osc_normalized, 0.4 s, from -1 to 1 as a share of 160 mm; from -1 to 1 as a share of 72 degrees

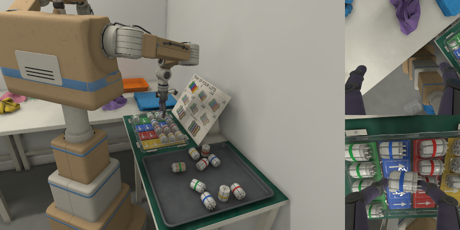R 376 -266 91, -1 0 -100, -83 -56 0, 46, tips 0 -31 146, 0 32 146. L 414 230 373, 0 0 -100, 0 -100 0, 126, tips 0 75 146, 0 -74 147. Base. Camera -631 -662 634, 85 28 -45, 34 -94 5

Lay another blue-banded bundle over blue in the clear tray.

[0.112, 0.055, -0.052, -0.007, -0.001, 0.056, 0.51, 0.000, 0.000, 0.000, 0.000, 0.000, 0.000, -0.002, 0.000, 0.001, 0.000, 0.000, 0.000, -1.00, 0.000, 0.000, 0.000, 0.000, 0.000, 0.000, 0.000, 0.000, 0.000]
